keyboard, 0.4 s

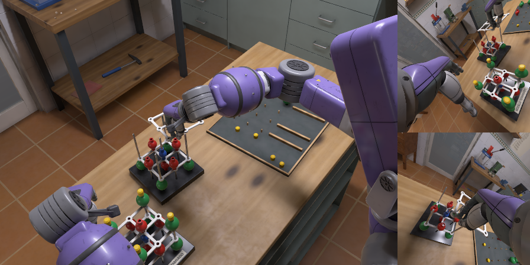R -105 752 707, -2 100 4, -56 -5 83, 2, tips 15 39 124, 24 55 126, 6 55 125, -10 43 56. L -271 701 410, 0 100 0, 30 0 -95, 96, tips 15 12 123, 21 -106 124, 4 -106 125, -13 -107 122. Base. Camera 978, -4 73 68, 100 6 0

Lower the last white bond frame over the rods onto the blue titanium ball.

R> a38 s25 q7 x2
